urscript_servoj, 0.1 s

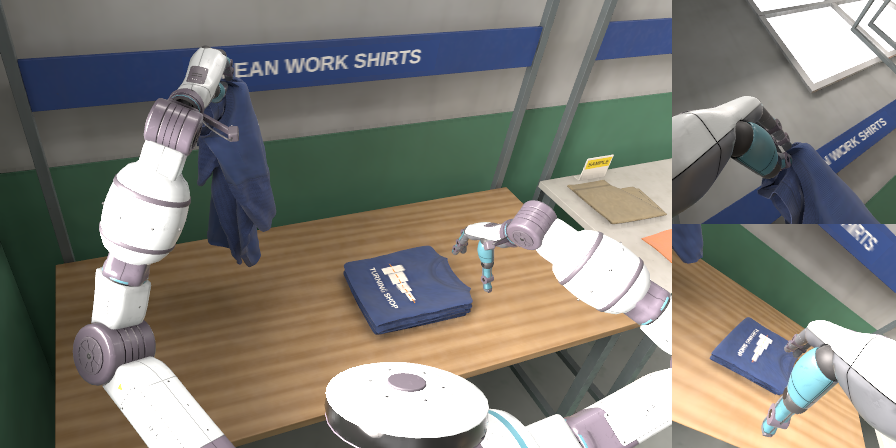R joints 44 102 19 122 93 -76 37, 588 -429 314, 0 0 -100, 100 0 0, 119, tips 21 -14 152, 30 130 154, 6 130 155. L joints 134 29 -33 84 53 -62 18, 868 134 742, 76 -37 -53, -48 23 -85, 1, tips 21 -47 152, 32 -68 155, 6 -68 155. Torso joints 281. Base. Camera -255 331 1262, 72 -31 -62, -34 -94 8
servoj([0.7735, 1.7802, 0.3281, 2.1337, 1.6305, -1.3202, 0.6399]) # right
rq_move(0) # right
set_thumb([0.021, -0.014, 0.152]) # right
set_index([0.030, 0.130, 0.154]) # right
set_middle([0.006, 0.130, 0.155]) # right
servoj([2.3307, 0.5091, -0.5698, 1.4720, 0.9239, -1.0813, 0.3208]) # left
rq_move(253) # left
set_thumb([0.021, -0.047, 0.152]) # left
set_index([0.032, -0.068, 0.155]) # left
set_middle([0.006, -0.068, 0.155]) # left
set_torso([0.281])
set_base([0.000, 0.000, 0.0000])

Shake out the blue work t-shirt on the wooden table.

servoj([0.7761, 1.7806, 0.3291, 2.1330, 1.6329, -1.3211, 0.6394]) # right
servoj([2.3571, 0.5004, -0.5807, 1.4435, 0.8968, -1.0437, 0.3298]) # left
rq_move(255) # left
set_thumb([0.025, -0.074, 0.141]) # left
set_index([0.029, -0.048, 0.146]) # left
set_middle([0.006, -0.059, 0.150]) # left
set_torso([0.280])
set_base([0.000, 0.000, 0.0002])
